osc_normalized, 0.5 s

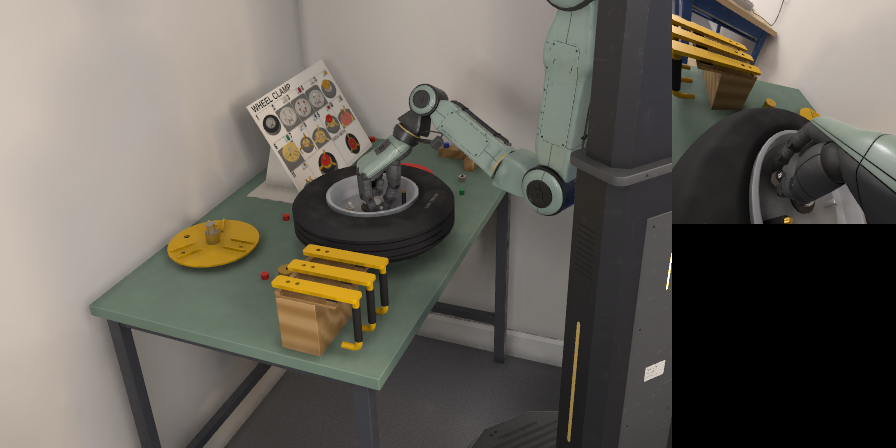R 432 227 850, 0 0 -100, 25 97 0, 0, tips 10 43 149, 32 68 150, 8 54 83, -14 51 75. Base. Camera -956 907 1647, 82 -33 -47, -42 -91 -8

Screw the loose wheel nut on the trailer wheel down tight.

[0.000, 0.001, -0.007, 0.000, 0.000, 0.000, 1.00, 0.030, 0.000, -0.013, -0.027, 0.005, -0.005, 0.000, 0.000, 0.000, 0.000, 0.000, 0.000, 0.000, 0.000, 0.000]
